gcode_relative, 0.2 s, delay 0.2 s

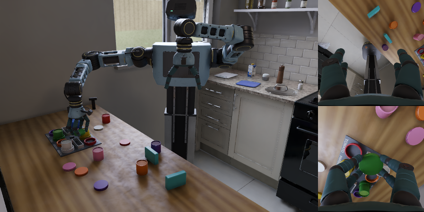R 405 -490 104, 0 0 -100, 96 -28 0, 35, tips 20 -25 130, 19 26 131, -19 27 131, -19 -27 131. L 484 18 379, 0 0 -100, 0 -100 0, 112, tips 19 66 131, 19 -66 131, -19 -66 131, -19 66 131. Base. Camera 1446 31 648, -93 -11 -35, -11 99 0

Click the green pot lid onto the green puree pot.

T1 G91 G1 X-21.2 Y-42.7 Z-1.2 A0.0 B0.0 C0.0 S20.2
